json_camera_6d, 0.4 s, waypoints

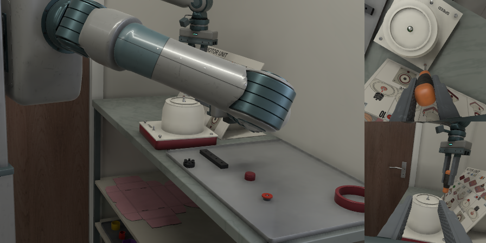R 76 -74 1518, -42 -23 88, 91 -7 42, 50. L 48 -158 1796, -5 96 29, -87 -19 46, 29. Base. Camera 554, 5 -96 -28
{"right": {"position": [0.076, -0.074, 1.518], "rotation": [0.033, -0.971, -0.239, 0.905, -0.073, 0.419], "gripper": 0.050}, "left": {"position": [0.048, -0.158, 1.796], "rotation": [-0.498, 0.223, -0.838, -0.866, -0.186, 0.465], "gripper": 0.029}, "base": [0.000, 0.000, 0.000]}

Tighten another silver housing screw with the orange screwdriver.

{"right": {"position": [0.076, -0.074, 1.519], "rotation": [0.033, -0.971, -0.239, 0.905, -0.072, 0.419], "gripper": 0.050}, "left": {"position": [0.048, -0.154, 1.795], "rotation": [-0.999, -0.046, -0.023, -0.009, -0.287, 0.958], "gripper": 0.019}, "base": [0.000, 0.000, 0.000]}
